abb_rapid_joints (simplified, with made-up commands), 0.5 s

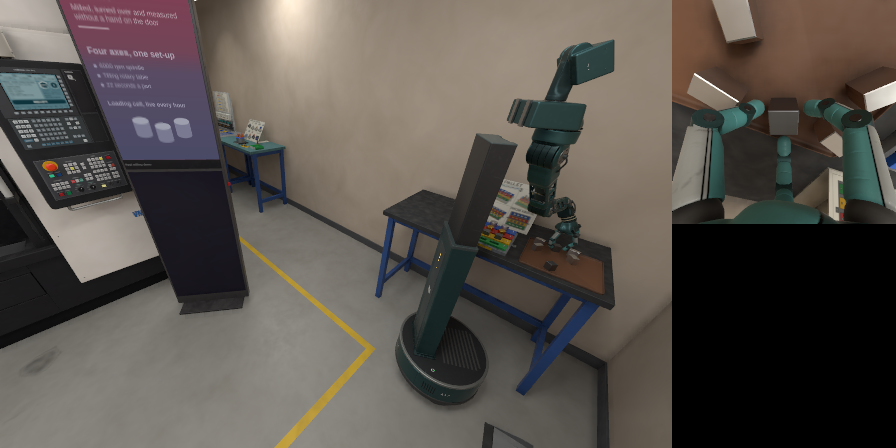R joints -42 33 56 -40 -81 -98, 489 279 38, 0 0 -100, -81 58 0, 54, tips 0 -35 153, 30 18 152, -31 18 153. Torso joints 824. Base. Camera -509 -1096 775, -17 85 -50, 97 22 4
MoveAbsJ [-42.3,32.8,55.7,-39.5,-81.1,-98.5], v10, fine, tool0;
g_MoveTo 54.0;
Set_thumb [0.0,-35.3,152.6];
Set_index [30.3,17.5,152.2];
Set_middle [-30.8,17.8,152.6];
Set_torso [824.3];
Set_base [0.0,0.0,0.0];

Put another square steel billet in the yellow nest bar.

MoveAbsJ [-42.4,33.1,54.1,-39.6,-80.1,-97.6], v20, fine, tool0;
g_MoveTo 47.7;
Set_thumb [0.0,-29.3,152.6];
Set_index [26.3,14.5,152.2];
Set_middle [-25.8,14.8,152.6];
Set_base [0.2,0.0,0.0];
